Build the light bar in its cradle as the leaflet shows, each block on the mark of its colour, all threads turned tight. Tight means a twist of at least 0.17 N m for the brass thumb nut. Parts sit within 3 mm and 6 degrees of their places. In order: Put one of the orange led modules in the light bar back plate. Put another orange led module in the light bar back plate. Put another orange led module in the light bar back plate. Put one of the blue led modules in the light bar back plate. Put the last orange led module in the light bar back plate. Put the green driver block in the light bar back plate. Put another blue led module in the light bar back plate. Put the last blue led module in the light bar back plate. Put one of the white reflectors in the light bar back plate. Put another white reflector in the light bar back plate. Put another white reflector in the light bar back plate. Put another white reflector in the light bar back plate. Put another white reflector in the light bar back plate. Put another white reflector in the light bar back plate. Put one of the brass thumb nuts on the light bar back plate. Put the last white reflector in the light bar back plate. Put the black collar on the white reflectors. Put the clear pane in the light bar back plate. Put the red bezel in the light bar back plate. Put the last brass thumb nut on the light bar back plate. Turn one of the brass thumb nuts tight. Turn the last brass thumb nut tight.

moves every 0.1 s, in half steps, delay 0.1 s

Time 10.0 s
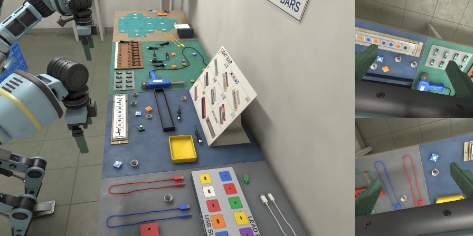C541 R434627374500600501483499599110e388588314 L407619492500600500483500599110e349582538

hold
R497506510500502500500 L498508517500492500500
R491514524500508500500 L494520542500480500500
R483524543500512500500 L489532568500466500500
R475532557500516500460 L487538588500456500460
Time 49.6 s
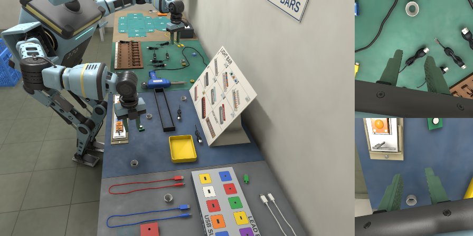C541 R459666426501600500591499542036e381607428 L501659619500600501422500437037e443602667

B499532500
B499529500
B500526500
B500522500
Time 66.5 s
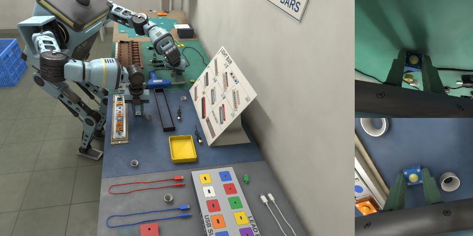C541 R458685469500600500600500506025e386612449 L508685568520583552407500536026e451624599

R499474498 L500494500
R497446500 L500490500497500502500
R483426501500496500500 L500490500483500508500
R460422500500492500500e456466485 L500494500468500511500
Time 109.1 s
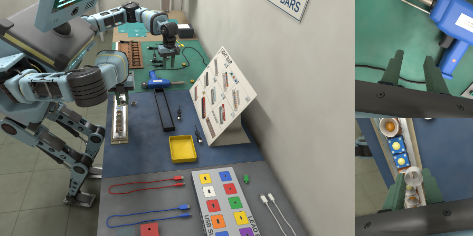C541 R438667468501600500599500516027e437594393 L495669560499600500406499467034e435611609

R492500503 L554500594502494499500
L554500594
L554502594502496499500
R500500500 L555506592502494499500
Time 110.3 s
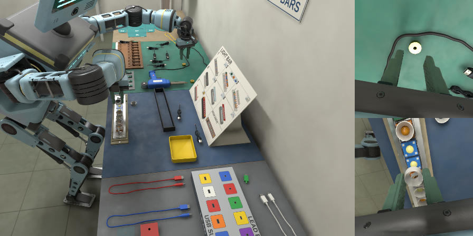C541 R436668469500600500599500516027e437594394 L516676598500600501408500460034e440615605

R500538500 L501544494
R500542500 L500552497
R500536500 L502544499
R500526500 L499528498
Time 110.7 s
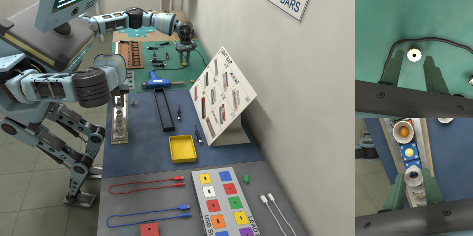C541 R436674469500600500599500516027e438598395 L516683597500600501408500460034e440618604

R500518500 L499512498
R500510500
hold
R500502500500500500510 L500500500501498502483
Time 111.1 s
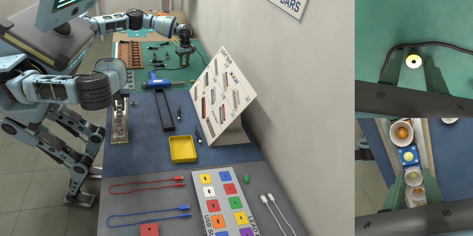C541 R436678469500600500599500516027e439601395 L516687597500600501408500460034e440619604

hold
R500502500 L502500499500500500500
hold
hold
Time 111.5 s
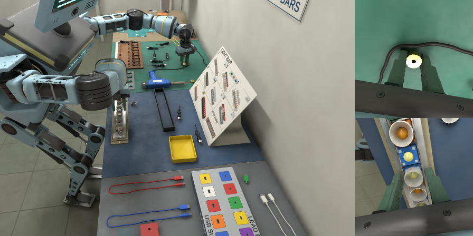C541 R436678469500600500599500516037e439601395 L516687597500600501409500459023e441619603

hold
R500486500 L500476500
R501470502 L500450497500494500500
R508458511e495468506 L497430492500468500500
R519456525e500468523 L491428484500442500500
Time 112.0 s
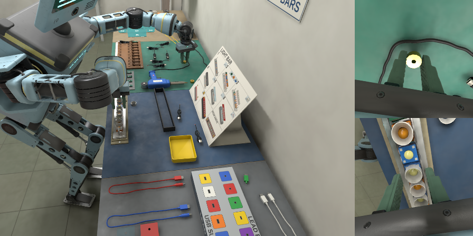C541 R437673470500600500599500516037e438597395 L516678596500600501413500450023e440616604

R530466543 L481440472500426500500
R536482553 L472456456500422500500
R539496558 L466476445500420500500
R539504558 L461490439498418501500
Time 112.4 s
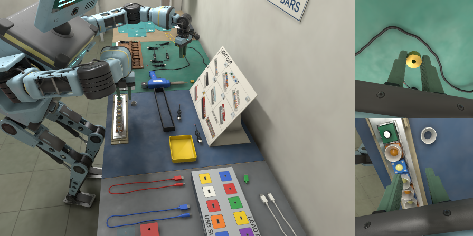C541 R443668479500600500599500516037e440595402 L512668589500600501447501415023e437612607

R534514552 L462498436498420501500e490488510
R530522543 L462500436498420501500
R518528524 L459500436500418500500
R507528510 L459500436500418500500
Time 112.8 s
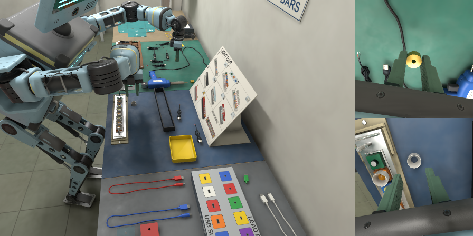C541 R450672489500600500599500516037e444600415 L502668573500600501513501401023e434610610

R501518502 L460500435500420500500
L462500436498422501500
R499500498 L466500445498428501500
L472500456500442500500e506492495
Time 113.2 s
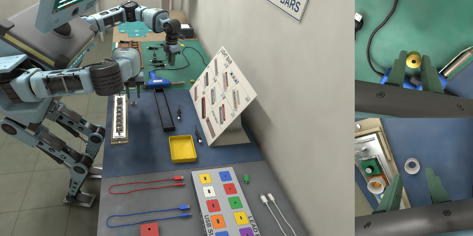C541 R450675490500600500599500516037e444601415 L495668561500600501559501419023e435610609

R500500500 L483500475500466500500e505492496
Le502496499
hold
hold
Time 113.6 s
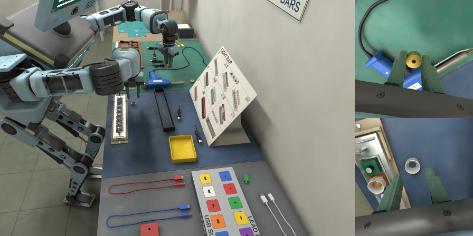C541 R450675490500600500599500516037e444601415 L492668557500600501575501434023e435609609

R497520500
R494540499
R497546500
R500538500
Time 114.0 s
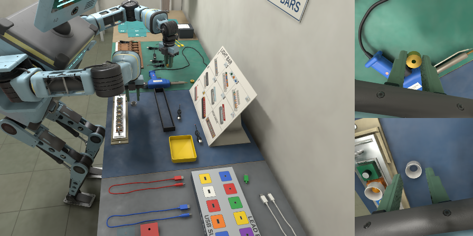C541 R449680490500600500599500516037e445603415 L492668557500600501575501434023e435609609

R500524500
R500512500
R500504500
hold
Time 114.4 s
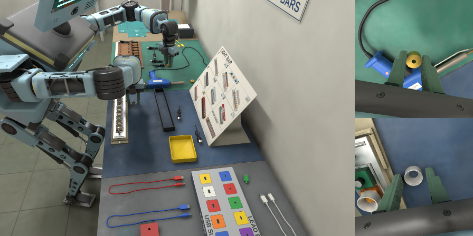C541 R450685490500600500599500516037e445607416 L492668557500600501575501434023e435609609

R500500500500500500486
hold
hold
hold
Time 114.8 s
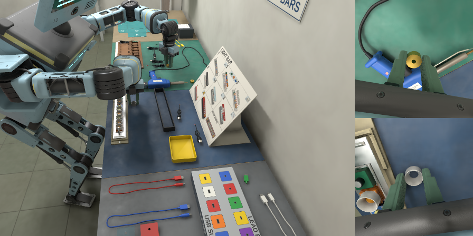C541 R450685490500600500599500516027e445607416 L492668557500600501575501434023e435609609

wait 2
R500476500
R499450498e494464492 Le501500502
R489428488
R473422478
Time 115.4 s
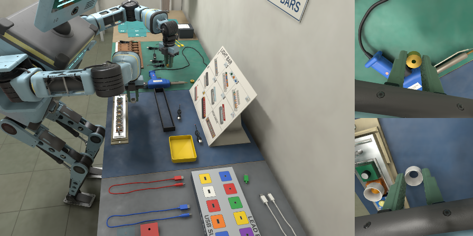C541 R449678489500600500599500516027e445603415 L492668557500600501575501434023e435609609

R453442461
R440470448
R444488450
R457496463
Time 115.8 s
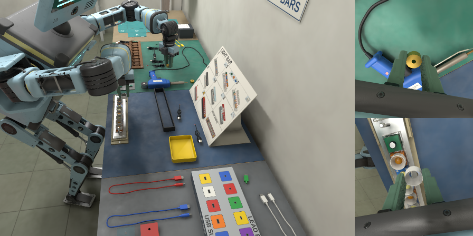C541 R439667480501600500599499516027e441595406 L492668557500600501575501434023e435609609

R475502481
L500500500
hold
hold
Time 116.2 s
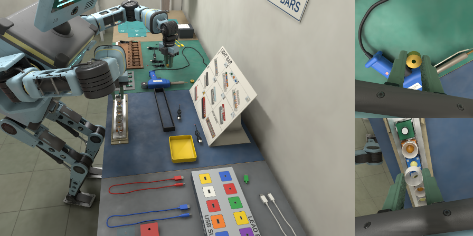C541 R435667477500600500599500516027e440594402 L492668557500600501575501434023e435609609

R500518500
R500536500e505512506
R500542500
R502536499
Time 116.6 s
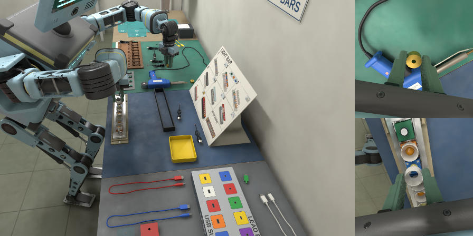C541 R435672477500600500599500516027e440596402 L492668557500600501575501434023e435609609

R502526499
R500518500
R500510500
R500506500500500500511
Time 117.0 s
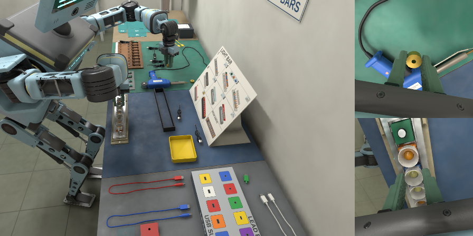C541 R435677476500600500599500516027e441599403 L492668557500600501575501434023e435609609

hold
hold
hold
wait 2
R504474499500500500530
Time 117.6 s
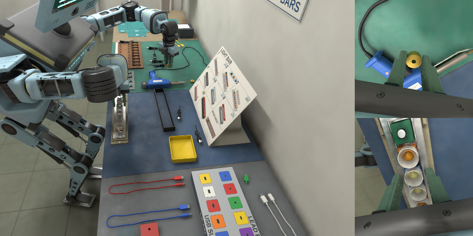C541 R435678476500600500599500516038e442600403 L492668557500600501575501434023e435609609

R512452496
R541452484
R571466474500498500500
R590482469e490498470
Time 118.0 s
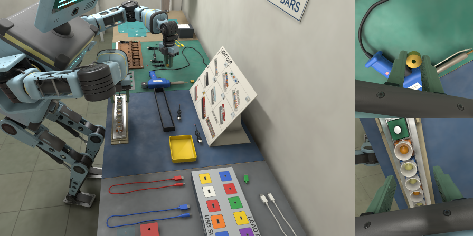C541 R439670475500600500599500516067e440596400 L492668557500600501575501434023e435609609

R595496466500498500500
R595500466500498500500
R595502466500498500500
R597502466
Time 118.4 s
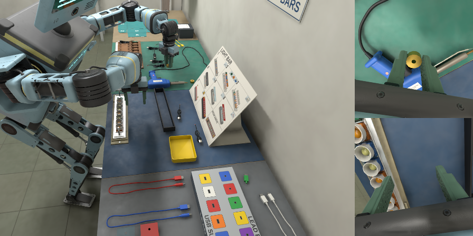C541 R459668468500600500598500517068e438598395 L492668557500600501575501434023e435609609

R597502466500498497500
R595500466500496497500e507508512
R591500468
R576500475
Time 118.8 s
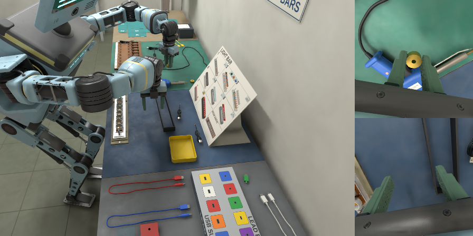C541 R480668460500600501598500519068e439602395 L492668557500600501575501434023e435609609

R554502482500498500500
R529502488
R509500496499500498500
hold
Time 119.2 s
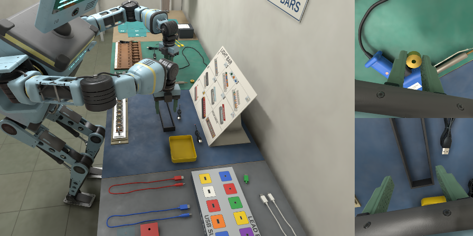C541 R492668456500600501598500520068e441604398 L492668557500600501575501434023e435609609

hold
hold
hold
R495502526
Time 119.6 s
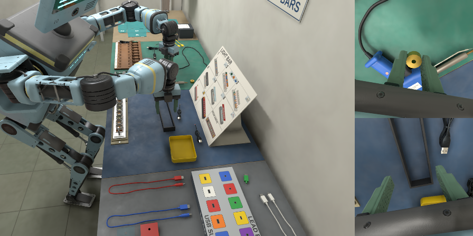C541 R492668456501600500598499520068e441604398 L492668557500600501575501434023e435609609

R491504557
R486506584
R486510594
R485528586
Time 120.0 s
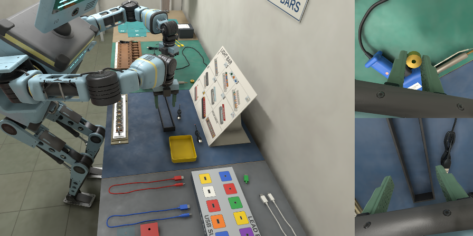C541 R490669469500600500598500520068e443604406 L492668557500600501575501434023e435609609

R488546570500498500500
R493554538
R498548511
R500532500
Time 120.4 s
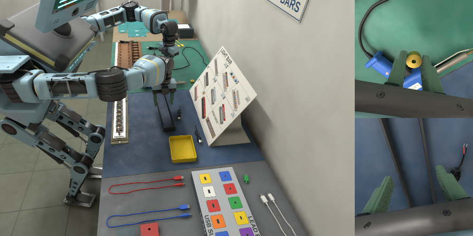C541 R488679481500600500598500521068e446610418 L492668557500600501575501434023e435609609

R500514500
hold
hold
R502500499500500500480
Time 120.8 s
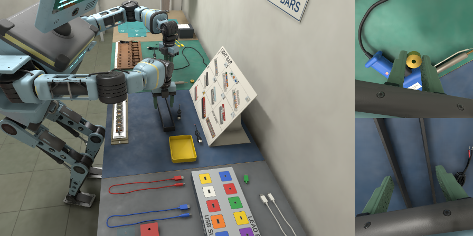C541 R488682481500600500598500521068e446612418 L492668557500600501575501434023e435609609

hold
hold
hold
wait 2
R500474500e498478501
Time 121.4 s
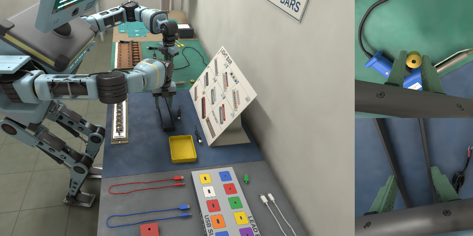C541 R488682481500600500598500521053e446612418 L492668557500600501575501434023e435609609

R497446500
R484426495
R464422489500502500500
R438440482
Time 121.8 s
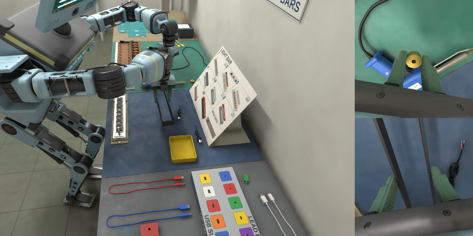C541 R486670480501600500598499521053e445606416 L492668557500600501575501434023e435609609

R417468473500502500500
R406490469
R401496469500504503500
R403500471e480478450
